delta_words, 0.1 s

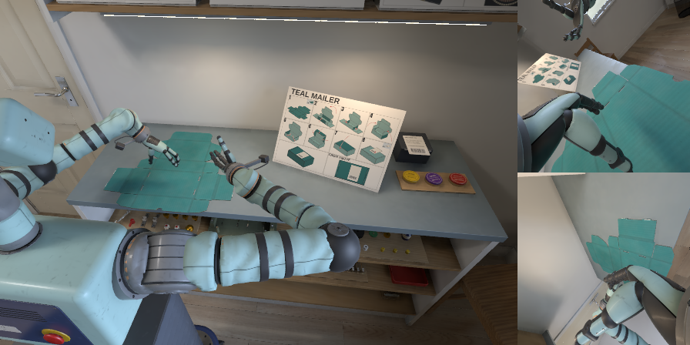R -134 575 688, -52 -47 72, -29 89 37, 81, tips 13 -10 103, 18 89 104, 3 90 105. L -363 740 794, 0 100 -1, -99 0 11, 81, tips 13 10 103, 18 -89 104, 3 -89 105. Base. Camera 820, -1 71 71, 100 1 0

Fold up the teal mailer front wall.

R left 4 down 20 away 31 tipnear 21 cw 11 tipleft 40t500500500i500500500m500500500 B500500500
